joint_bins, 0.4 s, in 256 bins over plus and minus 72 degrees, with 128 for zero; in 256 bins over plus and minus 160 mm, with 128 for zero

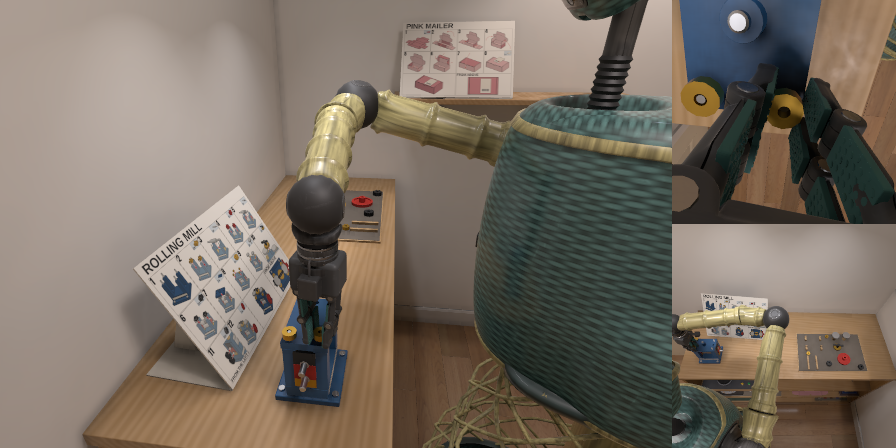R joints 103 -12 88 108 101 81 -167, 361 359 172, 0 1 -100, -96 -28 0, 21. Torso joints 656. Base. Camera 43 771 624, 51 -74 -44, -83 -56 -1

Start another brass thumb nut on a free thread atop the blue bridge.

129 128 127 128 128 127 138 26 128 128 128 128
